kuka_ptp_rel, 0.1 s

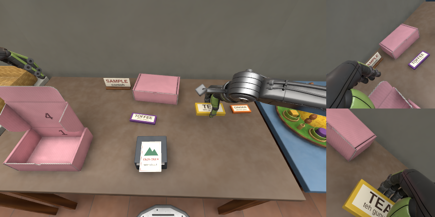R joints 89 54 -95 121 52 -72 73, 481 -184 162, 0 1 -100, 100 2 0, 51, tips 16 13 124, 21 79 125, 4 79 125, -13 80 122, -28 90 109. L joints 94 88 -64 106 110 -81 0, 392 378 345, -7 -15 -99, -90 43 0, 96, tips 15 12 123, 21 -104 125, 4 -107 125, -13 -107 122, -28 -103 103. Torso joints 427. Base. Head 0 49. Camera 100 1 593, 66 0 -75, 0 -100 0

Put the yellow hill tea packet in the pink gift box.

R: PTP_REL {A1 -0.32, A2 -1.86, A3 0.24, A4 2.73, A5 -0.76, A6 -3.10, A7 3.78}
R: GRIP(36.5)
